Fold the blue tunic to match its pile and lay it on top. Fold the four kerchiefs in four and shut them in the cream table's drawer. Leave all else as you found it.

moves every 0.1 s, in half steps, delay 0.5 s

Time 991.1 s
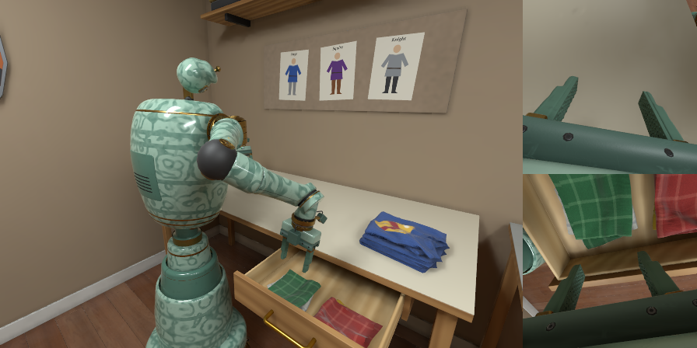C517 R521625413486599499575510434070e472536387 L473602609520582446406500466080e395564613

R489508507497520508500e536474501
R485510508495526509494e540470502
R482510510494530511500e546470504
R482510510494530511497e548474507
R484512510494530511500
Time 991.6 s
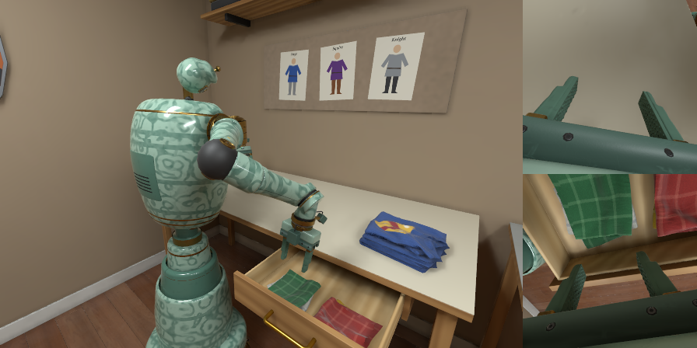C517 R521625413485599499573510433067e472536387 L473602609520582446406500466080e395564613

R484512510496528512496
R482510510496528512500
R482510510494530511497
R484510510494530511500
R484510510494528511497e516510504
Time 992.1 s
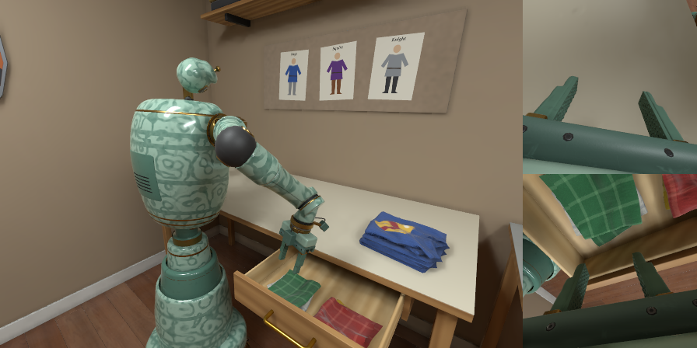C517 R517628416475597499554513417058e484528388 L473602609520582446406500466080e395564613

R484510512497528510500
R484510512497528510496
R484510510494530511500
R486512512494530511497
R484512512494528511500e512512504
